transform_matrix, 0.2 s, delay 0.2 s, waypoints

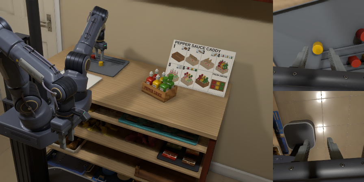R 349 -330 242, 0 0 -100, 0 -100 0, 40. L -91 722 76, 0 0 -100, -95 31 0, 46. Base. Camera 857 -1023 962, -30 81 -50, 92 38 7
right matrix: 1.000 -0.001 -0.002 0.349 -0.001 -1.000 0.000 -0.330 -0.002 0.000 -1.000 0.242; gripper: 0.040
left matrix: -0.310 -0.951 0.002 -0.091 -0.951 0.310 -0.002 0.722 0.001 -0.002 -1.000 0.076; gripper: 0.046
base: 0.000 0.000 0.000

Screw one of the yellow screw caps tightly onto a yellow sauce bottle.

right matrix: 1.000 -0.001 -0.003 0.350 -0.001 -1.000 0.001 -0.330 -0.003 -0.001 -1.000 0.242
left matrix: -0.315 -0.949 0.000 -0.091 -0.949 0.315 0.000 0.722 0.000 0.000 -1.000 0.076
base: 0.000 0.000 -0.001
